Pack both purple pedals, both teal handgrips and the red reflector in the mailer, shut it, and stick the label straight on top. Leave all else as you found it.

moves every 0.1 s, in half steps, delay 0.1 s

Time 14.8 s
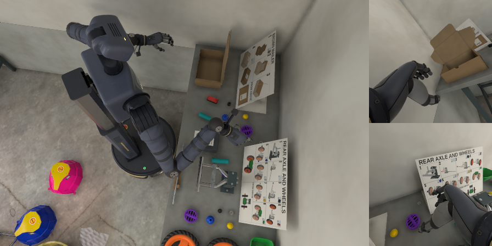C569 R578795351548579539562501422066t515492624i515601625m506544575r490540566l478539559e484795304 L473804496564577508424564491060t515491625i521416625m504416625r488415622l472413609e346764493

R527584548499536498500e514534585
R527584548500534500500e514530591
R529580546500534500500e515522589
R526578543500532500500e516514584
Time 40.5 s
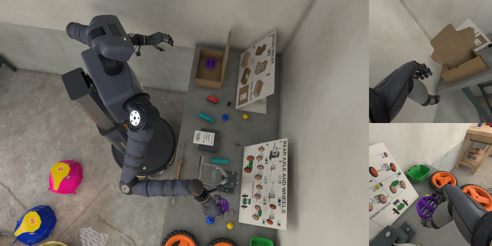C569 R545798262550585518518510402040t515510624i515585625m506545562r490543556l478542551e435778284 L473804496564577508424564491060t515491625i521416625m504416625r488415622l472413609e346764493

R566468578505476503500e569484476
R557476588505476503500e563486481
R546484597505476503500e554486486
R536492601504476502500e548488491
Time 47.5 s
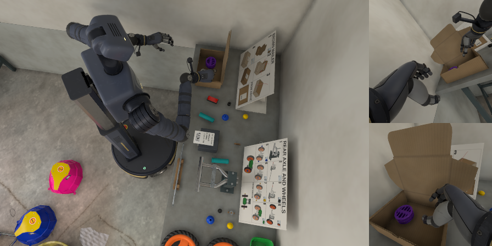C569 R538814457528570566596478482029t515517625i515576626m506544573r490540566l479539559e494802352 L473804496564577508424564491060t515491625i521416625m504416625r488415622l472413609e346764493

R489482394505544485500e450520456
R494486395501548489500e454514471
R500488395496550493500e459512482
R506490395493552495500e467510492
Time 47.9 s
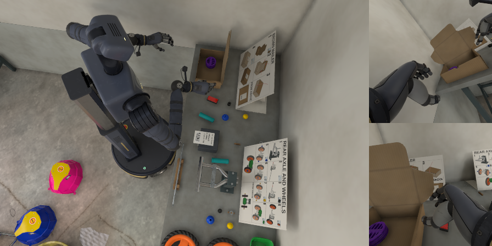C569 R537810433555564554582470452032t515515625i515579626m506543574r490540566l478539560e483807342 L473804496564577508424564491060t515491625i521416625m504416625r488415622l472413609e346764493

R510494397489552496500e475508498
R515496398484550500500e479506503
R519498399481548503500e467508507
R525498400481544506500e472506501
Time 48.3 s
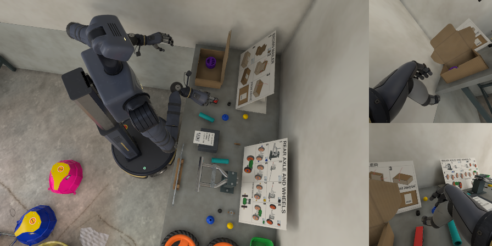C569 R540808412570566528562464430032t515515624i515579626m506543574r490540566l478539560e477809340 L473804496564577508424564491060t515491625i521416625m504416625r488415622l472413609e346764493

R527502399481538506500e487502490
R528502397481534508500e481502487
R530504396483532511500e481502487
R528506397486528512500e477504491
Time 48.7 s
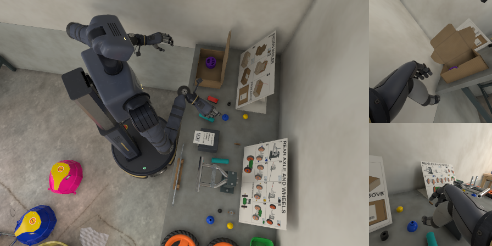C569 R546808385569572495540456420032t515515624i515579626m506543574r490540566l478539560e472810338 L473804496564577508424564491060t515491625i521416625m504416625r488415622l472413609e346764493

R528506397488526513500e486502486
R525508397493528516500e486500493
R526510394500530518500e487500503
R520516394507534523500e498500504
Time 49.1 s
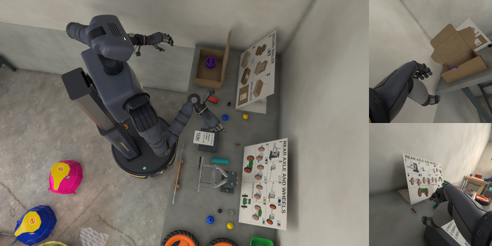C569 R552810361558578477528455415032t515515624i515579626m506543574r490540566l478539560e468810335 L473804496564577508424564491060t515491625i521416625m504416625r488415622l472413609e346764493

R517516394514538525500e518498503
R514520396519540528500e528498505
R512528400523540530500e535496510
R510538410525538529500e535494510
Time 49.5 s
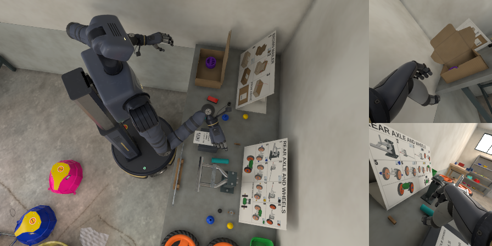C569 R554814340537589473512467407032t515515624i515579626m506543574r490540566l478539560e471810336 L473804496564577508424564491060t515491625i521416625m504416625r488415622l472413609e346764493

R506548424522534526500e530494511
R504546452513522518500
R502536480505510509500
R500520494
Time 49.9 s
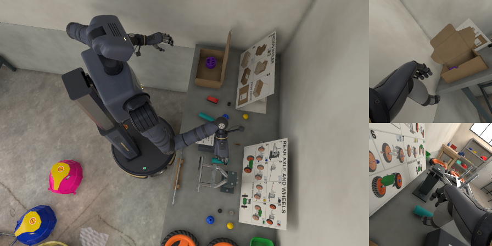C569 R555825324513598482493483402032t515515624i515579626m506543574r490540566l478539560e477809338 L473804496564577508424564491060t515491625i521416625m504416625r488415622l472413609e346764493

hold
hold
hold
R502518499t500504500i500496500
R502536496500502500500t500515498i501485498m500500498r500500498l501500498
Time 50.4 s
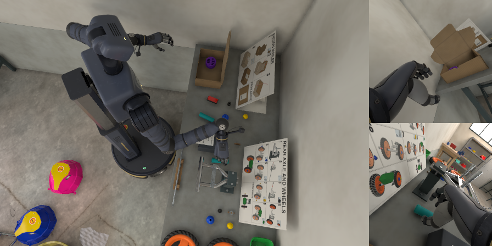C569 R555827324512598482493483402032t515515624i515579626m506543574r490540566l478539560e476809338 L473804496564577508424564491060t515491625i521416625m504416625r488415622l472413609e346764493

R499542496t500505499i500495499m499500500r500500499l501500500
R500538497t501516497i502485497m500500498r500500498l501500498
R502530496t499495501i499506501m500500501r500500501l500500501
R502520499i499506501
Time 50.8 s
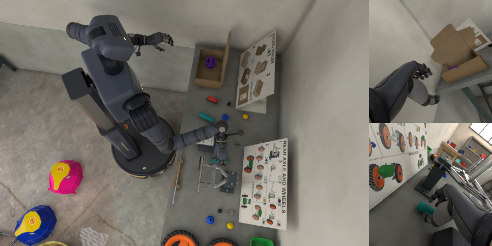C569 R555835323512598482492483402016t516525623i516568624m506543573r490540565l479539559e474809339 L473804496564577508424564491060t515491625i521416625m504416625r488415622l472413609e346764493

R500512500t499490501i498510501
Rt500496500i499503500
hold
Ri500499500
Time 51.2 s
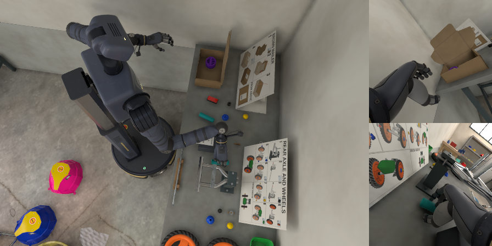C569 R555838323512598482492483402024t515520624i515575625m506543574r490540566l479539560e474809339 L473804496564577508424564491060t515491625i521416625m504416625r488415622l472413609e346764493

Rt500504501i500496500
Rt500511501i500488500
Ri500488500
Rt500503500i500496500
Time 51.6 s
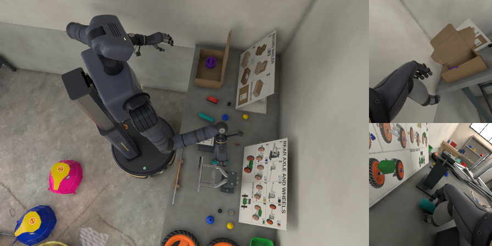C569 R555838323512598482492483402019t515523625i515571626m506543574r490540566l479539560e474809339 L473804496564577508424564491060t515491625i521416625m504416625r488415622l472413609e346764493

Rt501506498i501494498m500500499r500500499l500500499
Rt501513496i502488496m500500497r500500497l500500497
Rt502518495i503484495l501500497
Rm500500497r500500497
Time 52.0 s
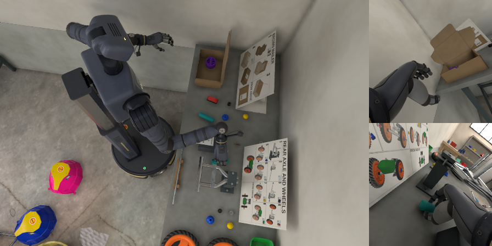C569 R555838323512598482492483402012t515528624i515565625m506543573r490540565l478539559e474809339 L473804496564577508424564491060t515491625i521416625m504416625r488415622l472413609e346764493

Ri502485495m500500497r500500497l501501498
Rt501516495m500500497l500500498
Rm500500497r500500497l500500498
R500492500i502486496m500500497r500500497l500500498
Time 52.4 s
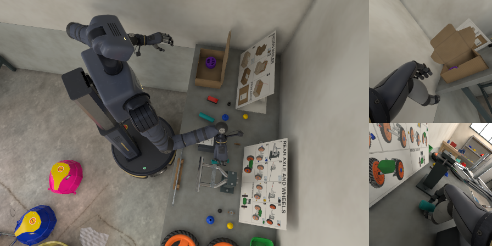C569 R555838323512598482492483402008t515530624i515564624m506544569r490540561l479540555e474809339 L473804496564577508424564491060t515491625i521416625m504416625r488415622l472413609e346764493

R500484500
R498472501m500500497r500501498l500501498
R498460504
R498456504e512496492
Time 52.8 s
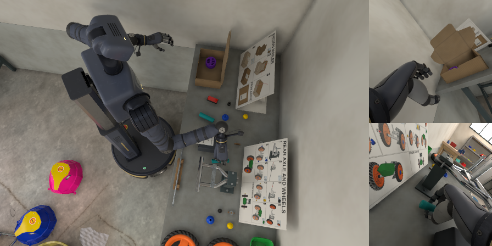C569 R555834323512598482492483402007t515531624i515563624m506544566r490540559l479540553e474809339 L473804496564577508424564491060t515491625i521416625m504416625r488415622l472413609e346764493

R498462501m500501498r499501498l500501498
R500478500
hold
Rr500502499
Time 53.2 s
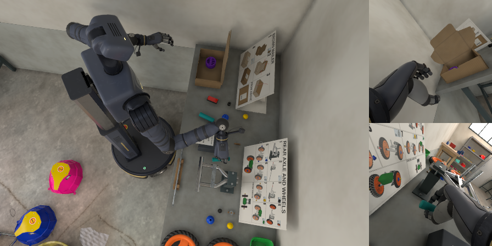C569 R555827324512598482492483402008t515531624i515563624m507544563r490541556l478542551e476809338 L473804496564577508424564491060t515491625i521416625m504416625r488415622l472413609e346764493

R500500500
R500498500
R502484506499496498500
R506468513497488497500
R506458529495470491500
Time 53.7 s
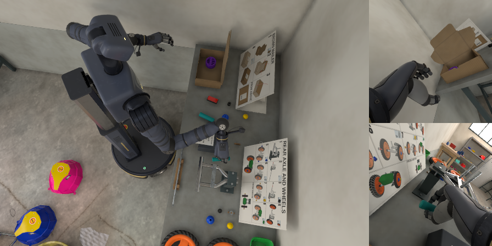C569 R555825324513597482493482402008t515531624i515563624m507545563r490543556l478542551e477808338 L473804496564577508424564491060t515491625i521416625m504416625r488415622l472413609e346764493

R505452546492454488500
R502456558491446487500
R500464565490444488500e465504480
R495470575489444491500e464506491
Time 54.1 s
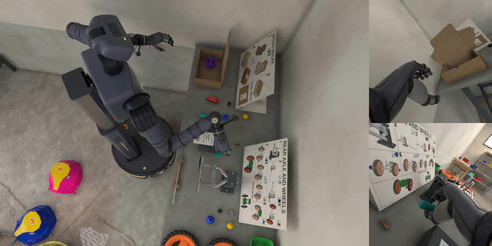C569 R557815333526595483522477405008t515531624i515563624m507545563r490543556l478542551e472809334 L473804496564577508424564491060t515491625i521416625m504416625r488415622l472413609e346764493

R493474585491446492500
R487480593493450495500
R482486599494454500500
R477492603496460501500e504500505
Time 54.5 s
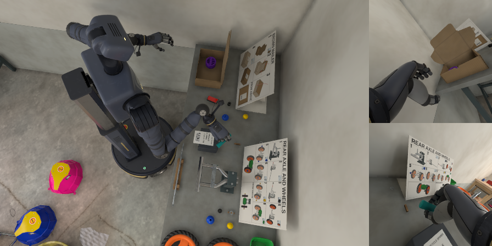C569 R556810349537592488552468421008t515531624i515563624m507545563r490543556l478542551e467810332 L473804496564577508424564491060t515491625i521416625m504416625r488415622l472413609e346764493

R476496604497464503500e516498507
R475498603498468507500e518500521
R473500601501472507500e514502538
R473502601501474507500
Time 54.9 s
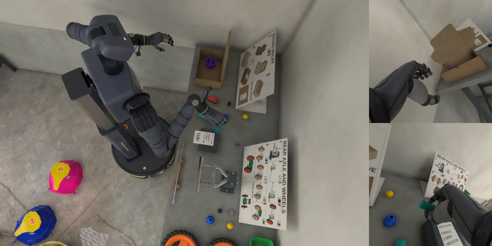C569 R551808375537593496576467443008t515531624i515563624m507545563r490543556l478542551e469810335 L473804496564577508424564491060t515491625i521416625m504416625r488415622l472413609e346764493

R475502603500474506500
R475500603500474506500
R475500603501476504500e512498551
R477498603500474503500
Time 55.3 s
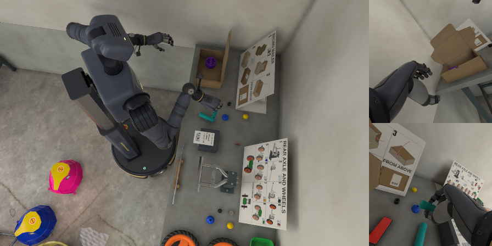C569 R545808398533594502587471459008t515531624i515563624m507545563r490543556l478542551e471810347 L473804496564577508424564491060t515491625i521416625m504416625r488415622l472413609e346764493

R479498602498472501500
R480498603498472501500
R482500605498470501500e522490547
R484500605498468501500e540484537
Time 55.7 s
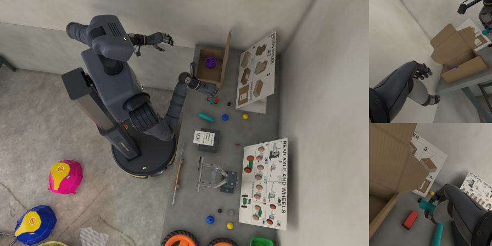C569 R540808419531595507593472475008t515531624i515563624m507545563r490543556l478542551e473809358 L473804496564577508424564491060t515491625i521416625m504416625r488415622l472413609e346764493

R489502604498466501500e556478531
R494506605498464501500e556474531
R499512603497462503500e561470529
R506524600498458504500e555470524
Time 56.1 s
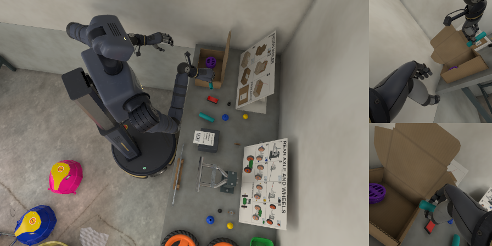C569 R537809443528595512596472500008t515531624i515563624m507545563r490543556l478542551e484804367 L473804496564577508424564491060t515491625i521416625m504416625r488415622l472413609e346764493

R518538592500454506500
R526556580501454507500
R532570565502460509500
R529576541504470507500
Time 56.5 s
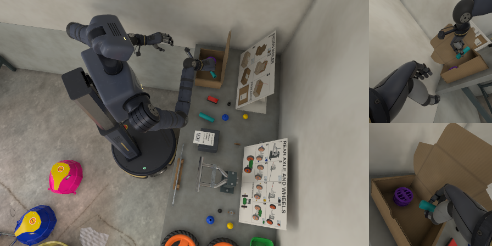C569 R540817467519597518591476535008t515531624i515563624m507545563r490543556l478542551e493798372 L473804496564577508424564491060t515491625i521416625m504416625r488415622l472413609e346764493

R521574522505480506500
R514560507503488503500
R508542501
R504528499
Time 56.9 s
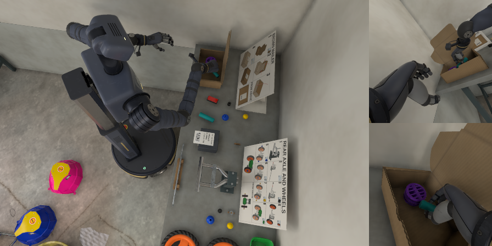C569 R544831473511597522585479549008t515531624i515563624m507545563r490543556l478542551e496797373 L473804496564577508424564491060t515491625i521416625m504416625r488415622l472413609e346764493

R500516500501500502500
hold
hold
R500500497
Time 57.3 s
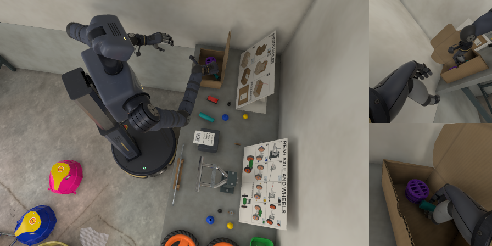C569 R544837474510597522584480550008t515531624i515563624m507545563r490543556l478542551e495797373 L473804496564577508424564491060t515491625i521416625m504416625r488415622l472413609e346764493

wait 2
R500500500
Rt500507498i501493498
Rt501500500i500499500
Rt500498500i500502500
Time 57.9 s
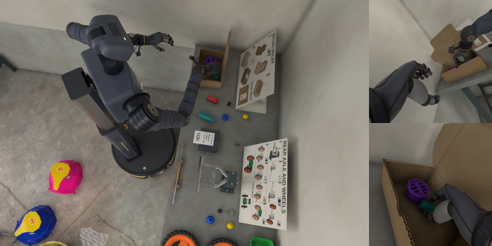C569 R544837473510597522584480550008t515531624i515563624m507545563r490543556l478542551e495797373 L473804496564577508424564491060t515491625i521416625m504416625r488415622l472413609e346764493

R500498500503500500500t500498500i500503500
Rt500497500i500503500
Rt500491500i500508500m500499503r500499502l500499501
R500490500t500487500i500513500m500499506r500497503l501497503
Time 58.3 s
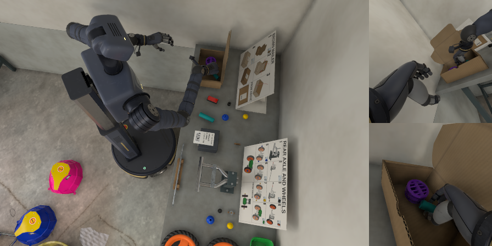C569 R544836473510597523584479550013t515528624i515567625m507545563r490543556l478542551e495798372 L473804496564577508424564491060t515491625i521416625m504416625r488415622l472413609e346764493

R500476500i500510500r500498506l501498505
R498456494497498500500m500500506r500499504e517492496
R493436482494496502500i500502500m500500506l500500502e525492486
R485428463491492505500t500499500r500500502l500500503e525494474
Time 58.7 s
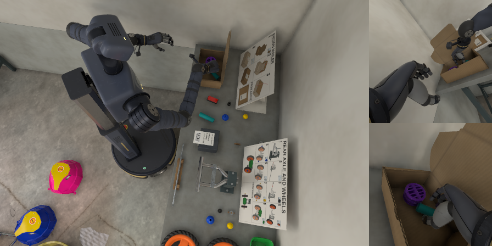C569 R544829472510597522584480551031t515515624i515578625m507543570r490541561l479539555e496797372 L473804496564577508424564491060t515491625i521416625m504416625r488415622l472413609e346764493

R475434440487488509500
R469440424483482511500r500500502l500500503
R468448417483480511500r500500502e551480436
R473454413482478513500r500500502e555472432
